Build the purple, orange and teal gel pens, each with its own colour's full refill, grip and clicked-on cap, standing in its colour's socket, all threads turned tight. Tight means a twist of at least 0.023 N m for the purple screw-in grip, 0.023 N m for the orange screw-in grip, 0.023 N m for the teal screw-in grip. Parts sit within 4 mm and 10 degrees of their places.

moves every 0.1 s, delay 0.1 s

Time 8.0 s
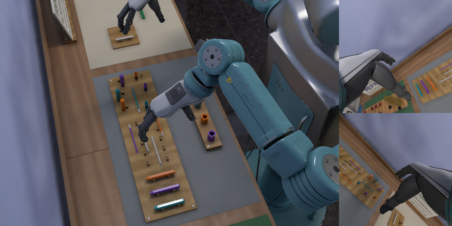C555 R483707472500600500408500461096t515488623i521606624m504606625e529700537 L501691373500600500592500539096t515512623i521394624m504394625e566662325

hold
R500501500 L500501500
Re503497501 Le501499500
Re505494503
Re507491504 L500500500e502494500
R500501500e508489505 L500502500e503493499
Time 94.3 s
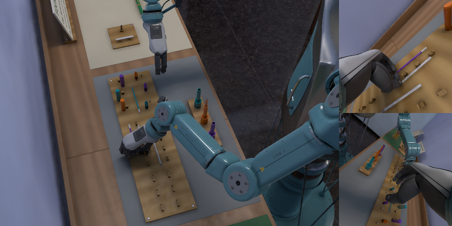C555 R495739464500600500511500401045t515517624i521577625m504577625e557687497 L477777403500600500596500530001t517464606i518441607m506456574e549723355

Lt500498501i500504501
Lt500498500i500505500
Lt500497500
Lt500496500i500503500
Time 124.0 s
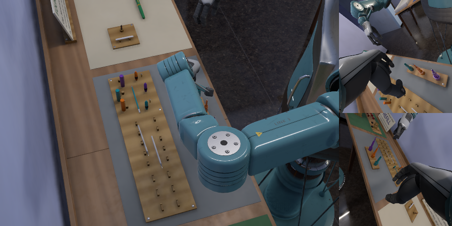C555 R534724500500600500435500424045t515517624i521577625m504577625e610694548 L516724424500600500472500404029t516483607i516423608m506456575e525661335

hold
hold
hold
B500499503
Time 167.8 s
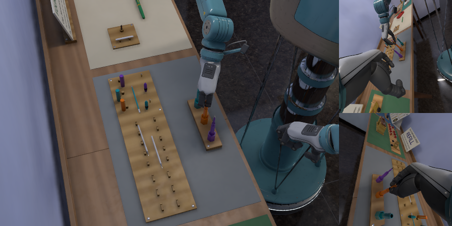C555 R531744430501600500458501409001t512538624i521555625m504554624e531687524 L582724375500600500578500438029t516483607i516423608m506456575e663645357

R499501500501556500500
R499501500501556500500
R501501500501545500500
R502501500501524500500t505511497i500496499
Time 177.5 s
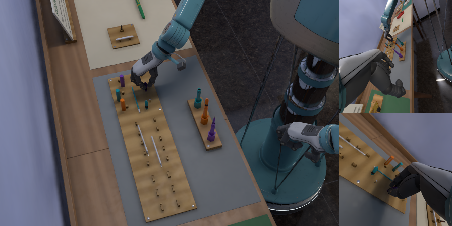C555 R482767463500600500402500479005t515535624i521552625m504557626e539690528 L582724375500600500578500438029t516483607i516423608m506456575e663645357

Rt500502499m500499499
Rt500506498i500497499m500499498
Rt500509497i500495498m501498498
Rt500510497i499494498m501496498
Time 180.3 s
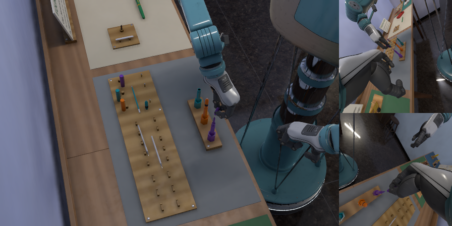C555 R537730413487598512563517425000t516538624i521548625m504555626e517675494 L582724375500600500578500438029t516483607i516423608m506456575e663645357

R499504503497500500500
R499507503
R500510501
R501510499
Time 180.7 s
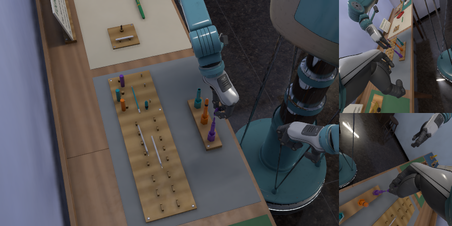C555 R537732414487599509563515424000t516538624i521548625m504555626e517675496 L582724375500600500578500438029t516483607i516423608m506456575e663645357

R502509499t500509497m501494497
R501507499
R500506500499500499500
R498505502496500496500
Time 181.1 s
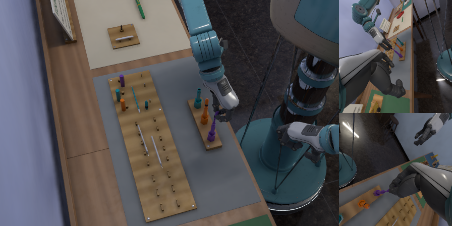C555 R537736413487599509563515424000t516538624i521548625m504555626e518677496 L582724375500600500578500438029t516483607i516423608m506456575e663645357

R496505504494500492500
R495503503494500492500
hold
R499500500
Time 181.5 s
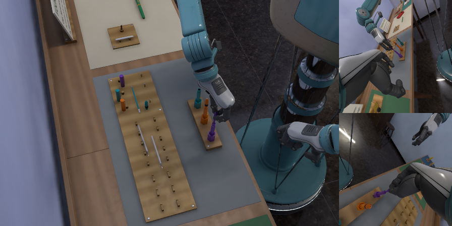C555 R536738414496600502564504424000t516538624i521547624m505555626e518678500 L582724375500600500578500438029t516483607i516423608m506456575e663645357

hold
hold
hold
hold
R500500501
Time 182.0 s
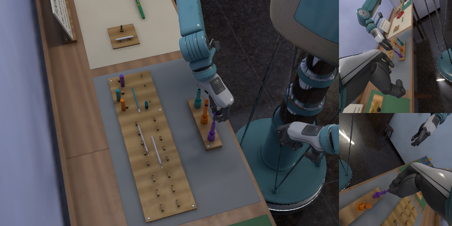C555 R536738414496600501564503424000t516538624i521547624m505555626e518678500 L582724375500600500578500438029t516483607i516423608m506456575e663645357

hold
hold
hold
R499501500500497500500
R498503501499480498500
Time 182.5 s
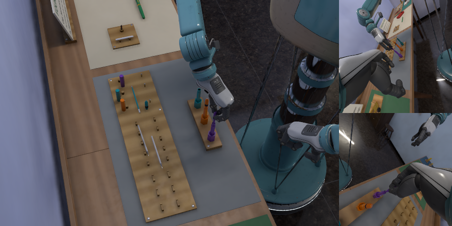C555 R536738414496600501565503424000t516538624i521547624m505555626e518678500 L582724375500600500578500438029t516483607i516423608m506456575e663645357

R496506502498462495500
R496507500498452496500
R498507499499449498500
R499506499500448500500
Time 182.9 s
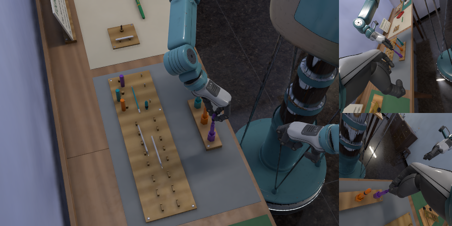C555 R535740415501600499595498469000t516538624i521547624m505555626e519676490 L582724375500600500578500438029t516483607i516423608m506456575e663645357

R499506499500448501500
R499506499500448501500
R498506499500449501500
R498504498500449501500
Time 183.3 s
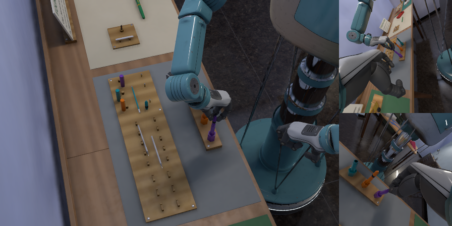C555 R535743415503600499590498543000t516538624i520547624m505555626e526672467 L582724375500600500578500438029t516483607i516423608m506456575e663645357

R499503498500452502500m500493496
R500502499500477503500
R500502500500509503500
R500502502499535502500e477507525
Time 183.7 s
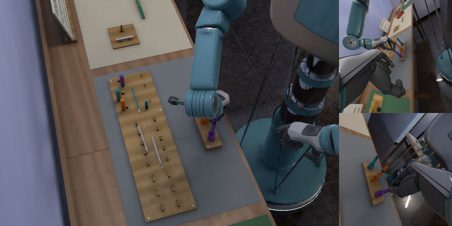C555 R534744414501600500562499578000t517539624i520545623m504555625e536668453 L582724375500600500578500438029t516483607i516423608m506456575e663645357

R500501502499551501500
R501501502500558500500
R501501501500560500500
R501501500500560500500
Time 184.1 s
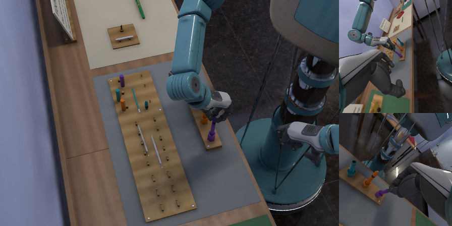C555 R535744415499600500598501517000t517539624i520544623m504555625e526672468 L582724375500600500578500438029t516483607i516423608m506456575e663645357

R501501500500560499500t497508498i500499500e486513561
R501501500499559499500
R502501500499558500500e499511553
R503501499499556500500e518524546
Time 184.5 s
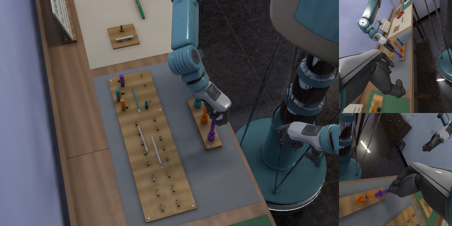C555 R535744415499600501577501437000t516539624i520544624m504555625e520678493 L582724375500600500578500438029t516483607i516423608m506456575e663645357

R503501498499556499500e537535538
R501501499499558500500e546537529
R500501499499560500500
R499501498499560501500
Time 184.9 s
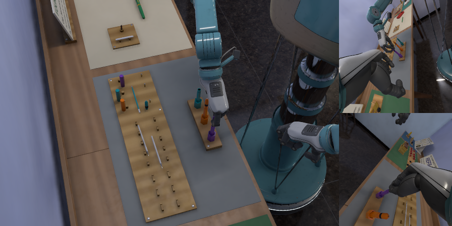C555 R536744414500600501506501400000t516539624i520544623m504555625e532690508 L582724375500600500578500438029t516483607i516423608m506456575e663645357

R498501498499560501500
R499501499500561501500t498508497i500501500e560522477
R500502499501561500500e533509468
R499502498500560501500e506499460
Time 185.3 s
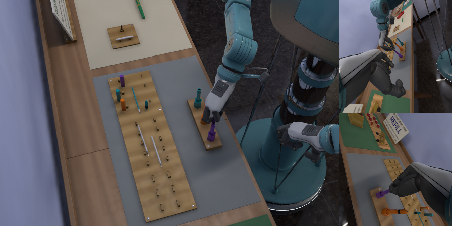C555 R536744413501600500428501431000t516539624i520543623m504555625e556702505 L582724375500600500578500438029t516483607i516423608m506456575e663645357

R496501498500560502500e505495454
R496500499500560501500t501510496i500501500m500494498e521495449
R499501500500559500500e519490447
R501501500501542501500e506489462
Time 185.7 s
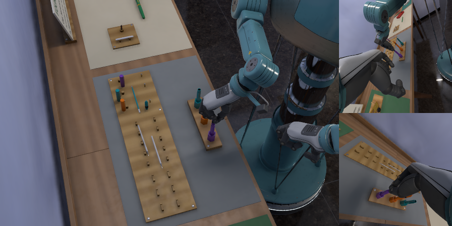C555 R535744413501600499401501510000t514538624i520542623m504555625e561701487 L582724375500600500578500438029t516483607i516423608m506456575e663645357

R500500500501519501500
R499501500500505501500
hold
hold
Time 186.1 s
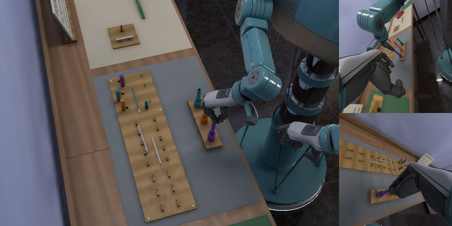C555 R535744413500600500407500537000t514537624i520542623m503555625e563698476 L582724375500600500578500438029t516483607i516423608m506456575e663645356

R500501501500499500500t502510497m501495498
R500501503500497500500t501504499i500501500m500498499
R500501503499492500500t500499500m500501500
R500501501499485500500i500502501
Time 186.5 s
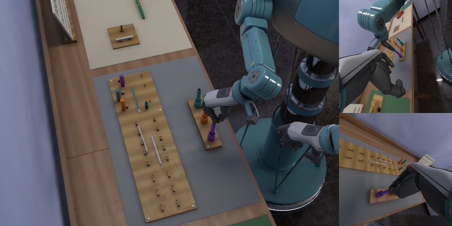C555 R535744414500600500406500534000t515537624i520541622m503555625e563698477 L582724375500600500578500438029t516483607i516423608m506456575e663645357

R500500500500473500500t499498500i500504502m500502500
R500500499500461500500t500498500i500505502m500502500e476503534
R500500500500452500500t501497500i500505502m500504500
R500500500499446500500t501494500i500513501m500507500e459493545
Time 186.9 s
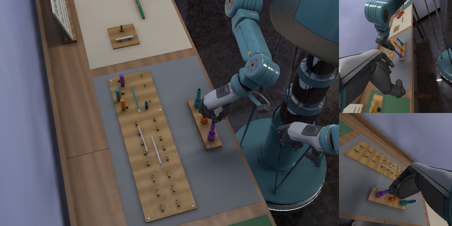C555 R535744413500600500400500490001t514534624i520544623m503558625e557700487 L582724375500600500578500438029t516483607i516423608m506456575e663645357

R501500501499443500500t501496500i501520502m501505500
R501500501499443500500t500498500i501522501m501502500
R500499500500443500500t500501500i501517500e449471527
R500499500500443499500i501504500
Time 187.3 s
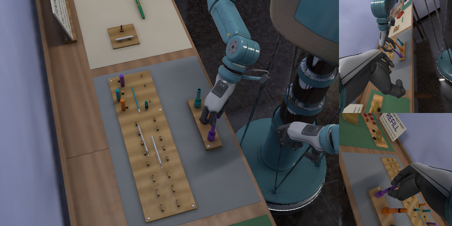C555 R535745414499600501439500420018t515530624i521564625m504563625e539695504 L582724375500600500578500438029t516483607i516423608m506456575e663645357

R500499500500445499500i500497500
R500499500499448499500i500495501
R499498500499453499500
R497498499499457499500
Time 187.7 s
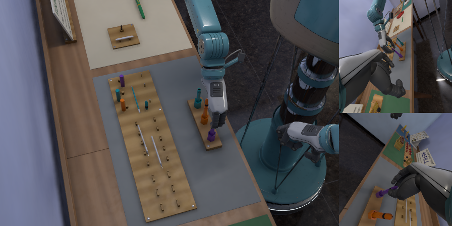C555 R536745414499600501514501401017t515531624i521563625m504563625e520680507 L582724375500600500578500438029t516483607i516423608m506456575e663645357

R497499499500459499500
R498499498500459500500
R500499499500457500500
R501499499500454499500
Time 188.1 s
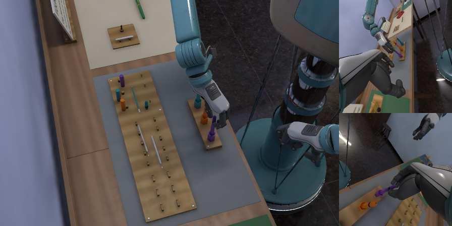C555 R535745414499600501568501426016t515531624i521563626m504563625e514671498 L582724375500600500578500438029t516483607i516423608m506456575e663645357

R500499499500449499500
R500499499499444500500e514493445
R500500499500442500500
R500500499500443501500
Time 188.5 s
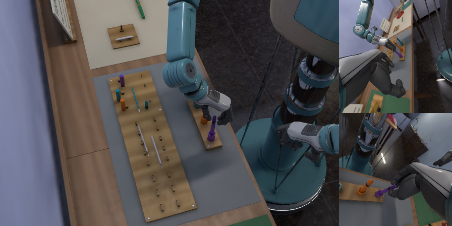C555 R535744414500600499600500494016t515531624i521563626m504563625e518670480 L582724375500600500578500438029t516483607i516423608m506456575e663645357

R501500500500443501500
R500499500500451501500e529489456
R499499499501472501500
hold
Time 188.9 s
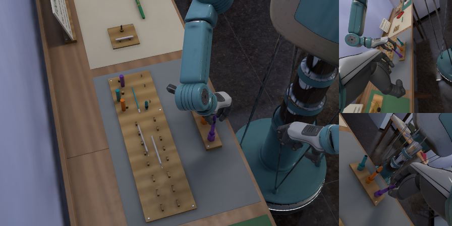C555 R535744414501600499578500562016t515531624i521563626m504563625e530666458 L582724375500600500578500438029t516483607i516423608m506456575e663645357

hold
hold
R500501501t500504500i500495500m500496500
R500501501500502501500i500494500m500495500
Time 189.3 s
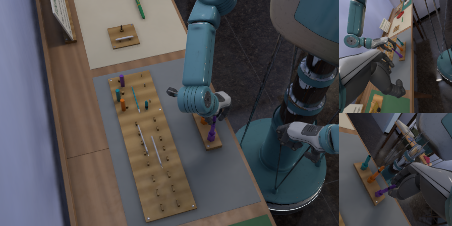C555 R535744414500600500576500565016t515531624i521562626m504562625e532665456 L582724375500600500578500438029t516483607i516423608m506456575e663645357

R500501501500503501500t500504500i500494500m500495500
R500500500500506500500t500504500i500494500m500495500
R500500500500515500500t500504500i500494500m500495500
R500500500499525500500t500499500i500499499m500495500
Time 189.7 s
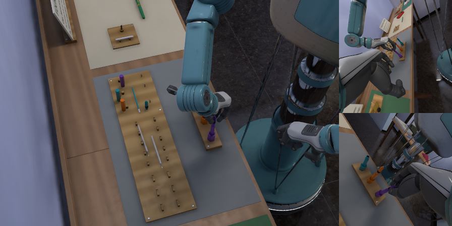C555 R535744414499600500581500559006t515535625i521556626m504556625e530666457 L582724375500600500578500438029t516483607i516423608m506456575e663645357

R500501501499539500500t501502500i500498499m500497500
R500501501499550499500t502506498i500494498m500500499e470507548
R500500500500556499500t502511497i499492498m500500499
R500500500500557499500t502513496i499490497m500499498
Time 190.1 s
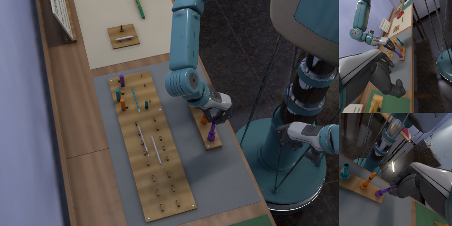C555 R535745414499600500600501502003t514535625i522555626m504553625e521668471 L582724375500600500578500438029t516483607i516423608m506456575e663645357

R500500500499555499500i499492497m500497498
R500500500499553500500e486498546
R500500500499548500500
R501500500499542499500e496500528
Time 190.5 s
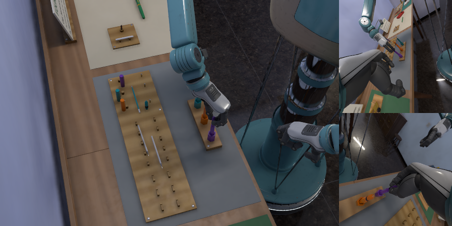C555 R535745414498600501571502430001t514537624i521553626m504554624e513669492 L582724375500600500578500438029t516483607i516423608m506456575e663645357

R501500500499538499500
R502500500499538499500
R501500499499539500500
R500500499500540500500
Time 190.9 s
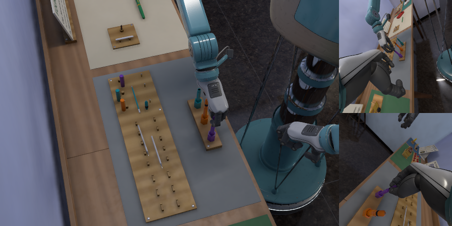C555 R536745414500600500523500403001t514537624i521553626m504554624e513671503 L582724375500600500578500438029t516483607i516423608m506456575e663645357

R499500499500546500500
R498500499500553500500
R498500499499558501500
R499500499500559501500
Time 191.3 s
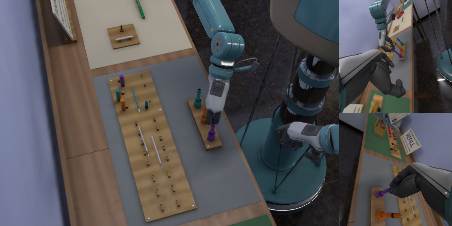C555 R535744414500600500455500411001t514537624i521553626m504554624e525685507 L582724375500600500578500438029t516483607i516423608m506456575e663645357

R499501500500558500500
R500501500501557500500e546520461
R500501501501557500500
R501501500501555501500
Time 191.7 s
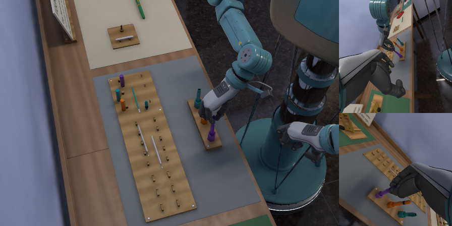C555 R535744414501600499403500474001t514537624i521553626m504554624e545697496 L582724375500600500578500438029t516483607i516423608m506456575e663645357

R502501500501537501500
hold
R501500501501503500500
hold
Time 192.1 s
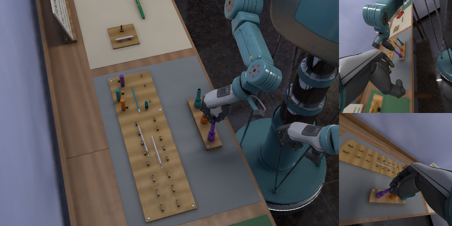C555 R535745414499600499402499517001t514537624i521553626m504554624e556699483 L582724375500600500578500438029t516483607i516423608m506456575e663645357

Rt504511497
hold
hold
hold
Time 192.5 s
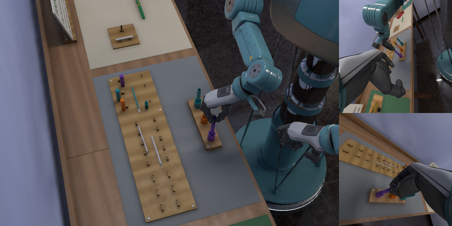C555 R535744414499600499402499518001t515537624i521553626m504554624e557699483 L582724375500600500578500438029t516483607i516423608m506456575e663645357

R500500500500499500500t502506498i499496498m500498499
R499500500500497500500t500501500i500499500m500499500
R500501500500491500500t500499500i500501500m500501500
R500500500500484500500t500498500i500501500m500502500e487500512
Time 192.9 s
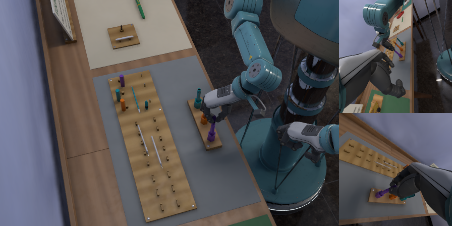C555 R535745414499600499401499514003t514536625i522555626m504554625e556699483 L582724375500600500578500438029t516483607i516423608m506456575e663645357

R500500500500473500500t500498500i500502500m500503500
R499500500500463500500t500498500i500502500m500503500
R500500500501453500500t500495499i500508499m500506500e463490536
R500500500500446500500i500506499
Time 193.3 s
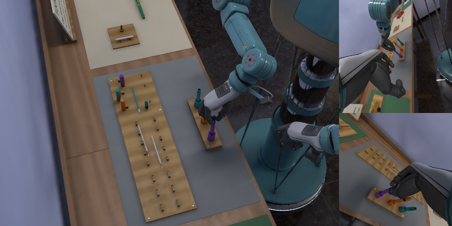C555 R535745414499600500405499470008t514534625i522557626m504557625e548698492 L582724375500600500578500438029t516483607i516423608m506456575e663645357

R500500500500443500500t501498500
R501500501500442499500e452468526
R501499500500442499500m500501501
R500499500500443499500
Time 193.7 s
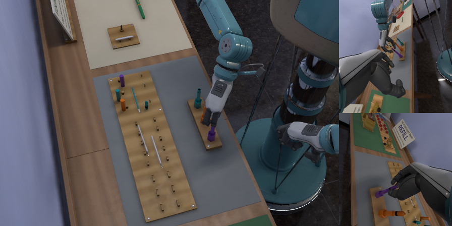C555 R536745414499600500458500409016t515531624i522562625m504561625e530689506 L582724375500600500578500438029t516483607i516423608m506456575e663645357

R499499500500450499500
R498499500500458499500
R498499500500461499500
R498499499500462500500
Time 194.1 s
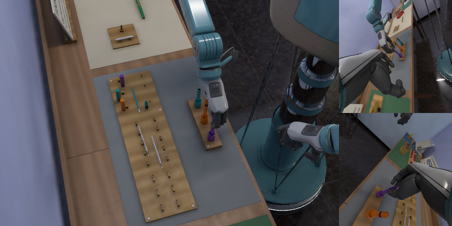C555 R536745415499600500527501404016t515531625i522562625m504562626e515674504 L582724375500600500578500438029t516483607i516423608m506456575e663645357

R497499498500463500500
R499499499500463500500
R500499499500456500500
R501500499500449500500
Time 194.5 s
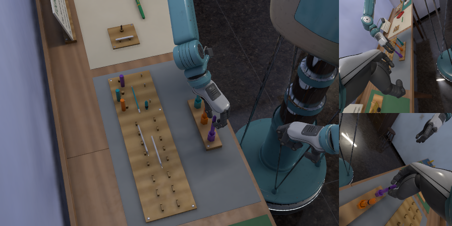C555 R535745415499600500574501432016t515531625i522562625m504562626e512668495 L582724375500600500578500438029t516483607i516423608m506456575e663645357

R501499499500445499500
R500500499501443500500
R500500499501442501500
R500500500500441501500
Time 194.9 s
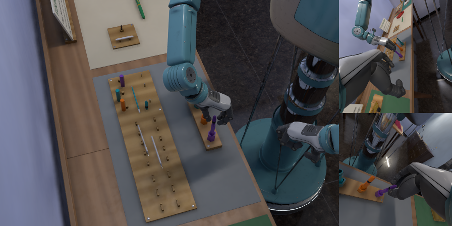C555 R535745414500600499600500506016t515531625i522562625m504562626e518668476 L582724375500600500578500438029t516483607i516423608m506456575e663645357

R500500500500441501500
R500500500501443501500
R499499499501461501500
R499499499501483502500
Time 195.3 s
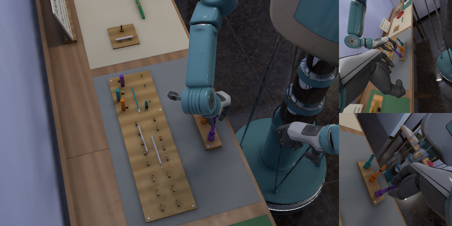C555 R535745414501600499564500577016t515531625i522562625m504562626e532666455 L582724375500600500578500438029t516483607i516423608m506456575e663645357

hold
R499501501500500501500
R500501500
hold
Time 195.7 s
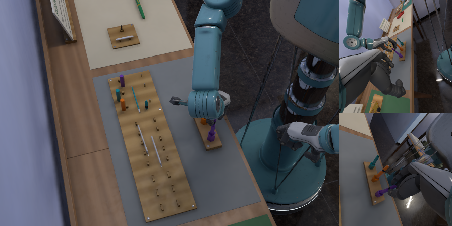C555 R535745414500600500558501581016t515531625i522562625m504562626e535665453 L582724375500600500578500438029t516483607i516423608m506456575e663645357

hold
R500499500t500505500i500497500m500495500
R501499499500501499500t500506500i500496500
R500499499500503499500m500494500
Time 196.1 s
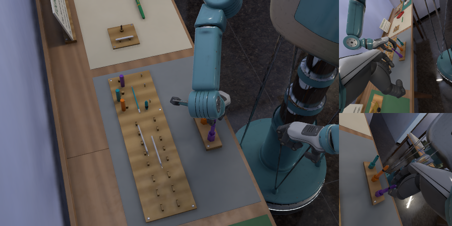C555 R535744414500600500558501581012t515533625i522561625m504560626e535665453 L582724375500600500578500438029t516483607i516423608m506456575e663645357

R500500500500506500500t500505500i500496501m500494500e497497500
R500500501501514500500t500505500i499496500m500494500
R500500500500525500500t500501499i499499499m500499499
R500501501500540500500t501505498i499497498m500500499
